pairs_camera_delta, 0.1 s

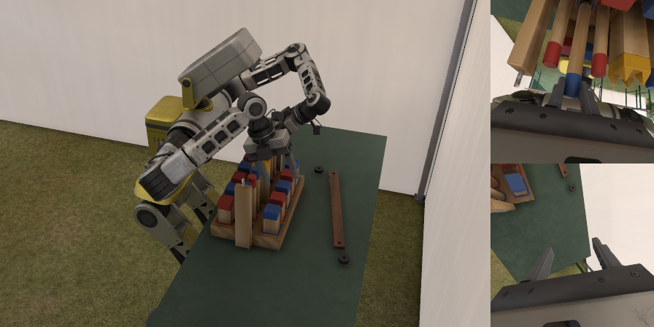R 92 33 1313, 37 82 43, 88 -17 -43, 71. L 91 -103 1734, -70 43 57, -31 54 -78, 27. Base. Camera 1162, 0 -82 -57

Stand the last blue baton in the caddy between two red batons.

R: position x=+0 y=+0 z=+0 | L: position x=+2 y=+4 z=+3 rotation rx=+0.0 ry=-0.1 rz=+0.2 grip=-11 | base forward=+0 left=+0 turn_left=+0.0
